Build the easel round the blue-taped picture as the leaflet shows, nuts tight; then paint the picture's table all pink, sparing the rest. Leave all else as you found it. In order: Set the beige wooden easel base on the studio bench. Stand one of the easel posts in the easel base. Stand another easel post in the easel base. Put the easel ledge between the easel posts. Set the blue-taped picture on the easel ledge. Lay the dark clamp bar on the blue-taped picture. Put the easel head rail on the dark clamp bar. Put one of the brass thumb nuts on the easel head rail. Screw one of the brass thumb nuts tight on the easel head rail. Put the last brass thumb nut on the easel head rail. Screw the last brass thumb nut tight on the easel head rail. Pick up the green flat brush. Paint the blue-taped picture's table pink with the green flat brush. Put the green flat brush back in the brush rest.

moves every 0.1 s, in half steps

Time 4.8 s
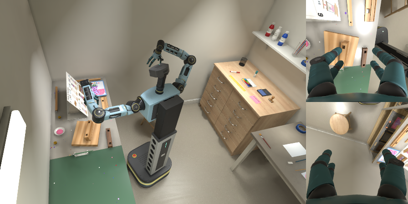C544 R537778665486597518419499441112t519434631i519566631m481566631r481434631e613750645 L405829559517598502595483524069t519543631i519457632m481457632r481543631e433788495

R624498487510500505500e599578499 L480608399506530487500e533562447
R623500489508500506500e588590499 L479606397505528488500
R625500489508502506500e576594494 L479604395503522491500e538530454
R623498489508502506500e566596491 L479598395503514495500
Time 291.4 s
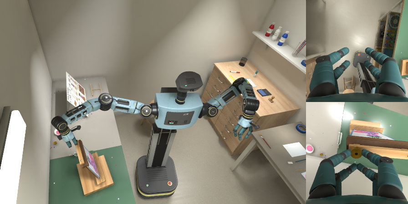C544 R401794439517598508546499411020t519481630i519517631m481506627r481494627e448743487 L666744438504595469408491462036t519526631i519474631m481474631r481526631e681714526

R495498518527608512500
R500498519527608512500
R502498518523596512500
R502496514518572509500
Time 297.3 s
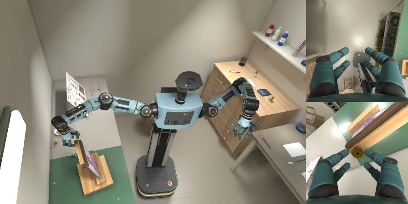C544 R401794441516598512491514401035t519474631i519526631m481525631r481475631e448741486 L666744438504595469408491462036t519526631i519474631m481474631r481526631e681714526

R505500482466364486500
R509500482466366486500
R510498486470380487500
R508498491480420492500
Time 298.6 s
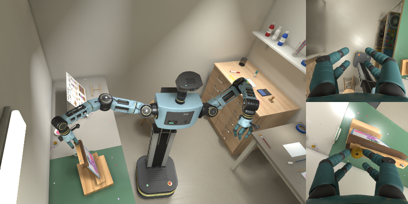C544 R402794437518598505571491430027t519478631i519521631m481520630r481480630e448743487 L666744438504595469408491462036t519526631i519474631m481474631r481526631e681714526

Rt500504501i500496501m500497501r500503501
R503498501503502501500t500498501i500502501m500498501r500502501
R501498504505518503500t500501500i500498499m500499500r500501500
R498500507510540505500t500506497i500490496m500492497r500508497
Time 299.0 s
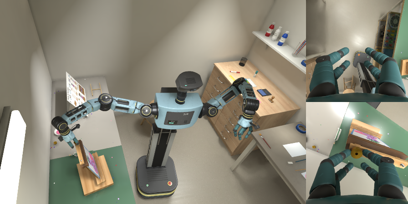C544 R402794437518598506568492428024t519479631i519519631m481517631r481483631e448743487 L666744438504595469408491462036t519526631i519474631m481474631r481526631e681714526

R495498510515568508500t500512496i500482494m500485494r500515494
R496498514522590510500t500513495i500481493m500484493r500516493
R497498518525602513500t500512496m500489495r500511495
R500496519527608512500
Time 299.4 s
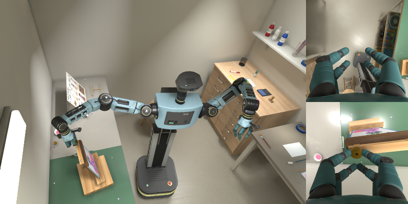C544 R401794439516598509526505404020t519481630i519517631m481506627r481494627e448743487 L666744438504595469408491462036t519526631i519474631m481474631r481526631e681714526

R502496518527608512500m500494498r500506498
R504496520525608513500
R506494519526608515500e501484497
R510494518528608514500e503484497
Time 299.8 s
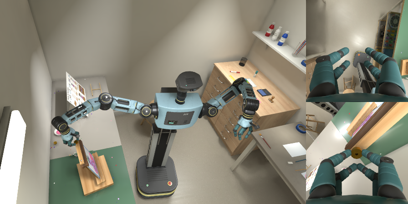C544 R401794442516598515460520411020t519481630i519517631m481506627r481494627e448741487 L666744438504595469408491462036t519526631i519474631m481474631r481526631e681714526

R513494515527608512500
R514494512527608512500
R518494511525610513500
R520494508525610513500
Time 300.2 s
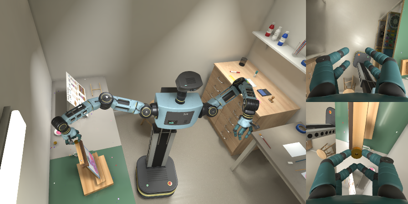C544 R403793445520596519412526460020t519481630i519517631m481506627r481494627e449739486 L666744438504595469408491462036t519526631i519474631m481474631r481526631e681714526

R519492506527608512500
R518494503526604510500
R515494499520580508500
R510496499513554506500
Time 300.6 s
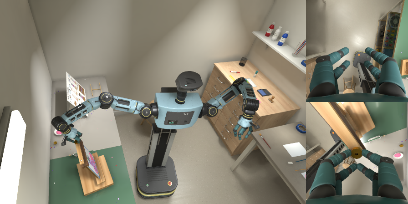C544 R406793445526595520405521523020t519481630i519517631m481506627r481494627e449738486 L666744438504595469408491462036t519526631i519474631m481474631r481526631e681714526

R507496502508528504500
R505496503503512501500
hold
R503498501
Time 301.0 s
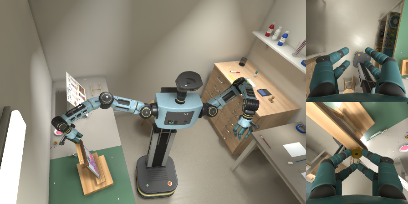C544 R407792445527594519408519535020t519481630i519517631m481506627r481494627e449738486 L666744438504595469408491462036t519526631i519474631m481474631r481526631e681714526

R503498501500498500500
hold
hold
hold
Rt500515495i500476489m500489494r500511494
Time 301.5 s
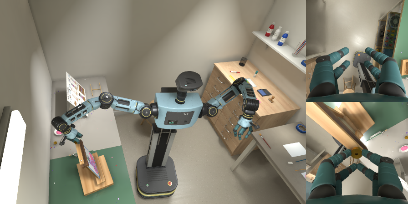C544 R407792445526594520408519535020t519481630i519517631m481506627r481494627e449738485 L666744438504595469408491462036t519526631i519474631m481474631r481526631e681714526

Rt500524489i500464479m500477485r500523485
Rt500527486i500460473m500473480r500527480
Rt500528486i500459473m500472480r500528480
Ri500459472
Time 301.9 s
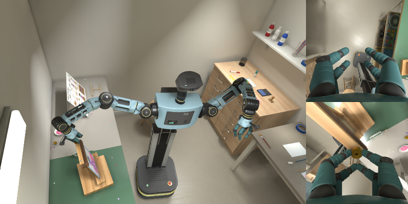C544 R407793445526594520408519535018t519482630i519517631m481505627r481495627e449738485 L666744438504595469408491462036t519526631i519474631m481474631r481526631e681714526

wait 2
R503498503503512501500
R505498503505522503500
R504498501505520503500
R504498501
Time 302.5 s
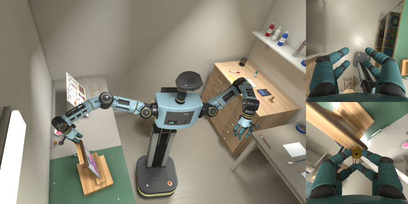C544 R407792445527594519411517543018t519482630i519517631m481505627r481495627e449738485 L666744438504595469408491462036t519526631i519474631m481474631r481526631e681714526

hold
hold
R504498501503512501500
R504498501504520501500
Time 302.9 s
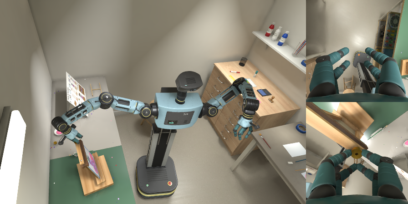C544 R407792445527594519413515548018t519482630i519517631m481505627r481495627e449738485 L666744438504595469408491462036t519526631i519474631m481474631r481526631e681714526

R504498501503518501500
hold
R503498503500504500500
hold
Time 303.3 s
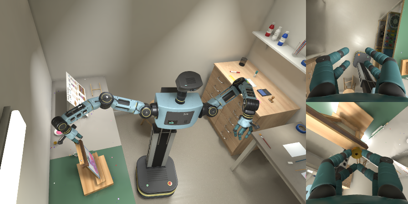C544 R408792445528594518417515553018t519482630i519517631m481505627r481495627e449738485 L666744438504595469408491462036t519526631i519474631m481474631r481526631e681714526

R503498501
hold
hold
R504498501505518503500t499525489i500461476m500475483r500525483
R508496499510538505500t499521491i500466480m500480487r500520487
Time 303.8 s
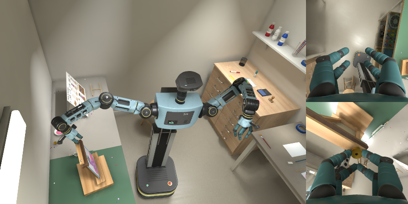C544 R408792444529594519420513558018t519482630i519517631m481505627r481495627e449738485 L666744438504595469408491462036t519526631i519474631m481474631r481526631e681714526

R510496497513556506500t500518493i500470484m500484490r500516490
R510498497515564508500t500517494i500473486m500487492r500513492
R509498495515568508500t500515495i500475488m500488494r500512494
R509498495518570509500t500514495i500476489m500490495r500510495
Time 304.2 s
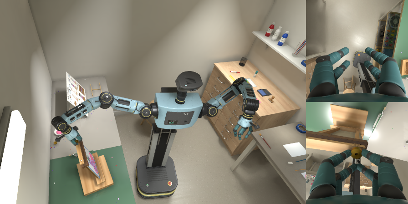C544 R409792443531594516448503585019t518481631i519517631m481505627r481495627e449737485 L666744438504595469408491462036t519526631i519474631m481474631r481526631e681714526

R508498493518570509500t500514496i500477490m500491496r500509496
R508498493518570509500t500513496i500478491
R506498492515570508500i500479491m500492496r500508496
R506500492515570508500
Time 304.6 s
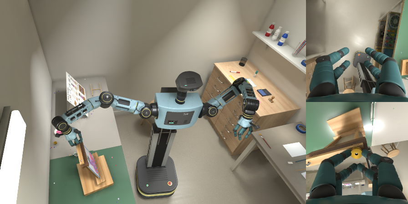C544 R410792441532594512489491599020t518481631i519517631m481506627r481494627e450736485 L666744438504595469408491462036t519526631i519474631m481474631r481526631e681714526

R504500492515564508500t500513496
R503500495515556506500i500480491m500493496r500507496
R503500497509536503500
hold
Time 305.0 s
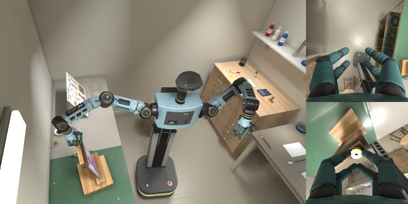C544 R410792440532594509520484597020t518481631i519517631m481506627r481494627e450736485 L666744438504595469408491462036t519526631i519474631m481474631r481526631e681714526

R503498501501504502500
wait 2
Rt500509497i500485494m500495498r500505498
Rt500503499i500495498m500498499r500502499
Rt500499500i500501500m500501500r500499500
Rt500497500i500503500m500503500r500497500
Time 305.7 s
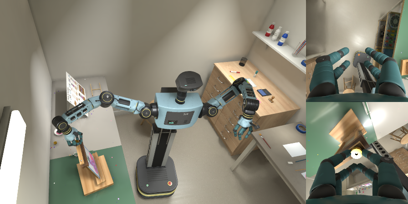C544 R410792440532594509521484596022t518480631i519518631m481507628r481493628e450735485 L666744438504595469408491462036t519526631i519474631m481474631r481526631e681714526

Rt500495500i500505500m500505500r500495500
Rt500492500i500508500m500513502r500487502
Rt500495500i500506500m500514503r500486503
Rt500499500m500513503r500487503
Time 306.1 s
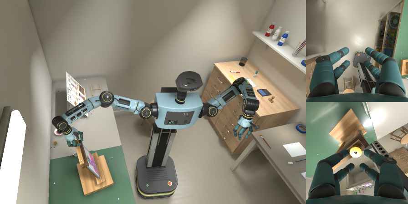C544 R410792440532594509521484596036t518473631i519525631m481517629r481483629e450735485 L666744438504595469408491462036t519526631i519474631m481474631r481526631e681714526

R503498503497492499500i500501500e501494497
R502498508490456495500m500505501r500495501
R504496513480414490500
R501494516472384486500
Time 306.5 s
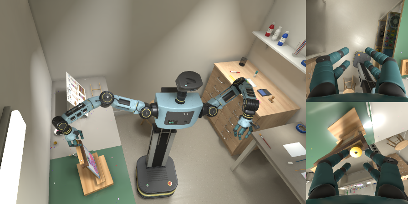C544 R410792441532594511497489599035t518474631i519526631m481525631r481475631e450735485 L666744438504595469408491462036t519526631i519474631m481474631r481526631e681714526

R497496518468374485500
R491498518468372485500
R489500518468370485500
R488502514468370485500
